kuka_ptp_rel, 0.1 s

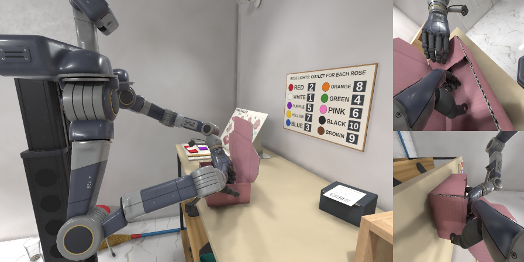R joints 95 15 -93 103 71 -61 -118, 478 -120 62, 77 19 -60, -11 98 17, 42, tips 15 19 124, 21 80 125, 4 74 125, -12 75 122, -28 77 109. L joints 34 64 -95 81 89 -51 -49, 477 20 18, 9 -1 -100, -4 100 -1, 47, tips 15 -17 124, 21 -79 125, 4 -78 125, -13 -78 121, -27 -80 109. Torso joints 566. Base. Camera 229 -733 414, 19 96 -21, 98 -20 -2

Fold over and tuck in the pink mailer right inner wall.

R: PTP_REL {A1 0.09, A2 -0.02, A3 -0.09, A4 0.05, A5 -0.03, A6 -0.01, A7 0.01}
R: GRIP(27.5)
R: SET_index({index_x -0.1, index_y -1.2, index_z 0.1})
L: PTP_REL {A1 0.04, A2 0.00, A3 -0.01, A4 0.05, A5 -0.02, A6 0.01, A7 0.02}
L: GRIP(32.3)
